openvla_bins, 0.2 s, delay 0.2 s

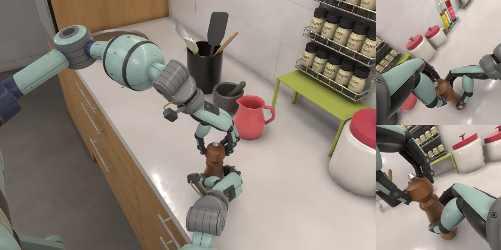R 70 129 854, -31 -12 94, 93 -24 27, 46, tips 16 14 125, 21 74 126, 4 77 125, -13 73 121. L 68 61 798, 0 77 63, -100 0 1, 41, tips 16 -18 124, 21 -76 126, 3 -73 125, -12 -67 122. Camera 1636, 0 -78 -63

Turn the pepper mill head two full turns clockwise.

128 128 128 128 128 128 84 128 128 128 128 128 128 128 128 128 128 128 128 128 128 128 129 174 164 70 128 128 128 128 128 128 128 128 128 128 128 128
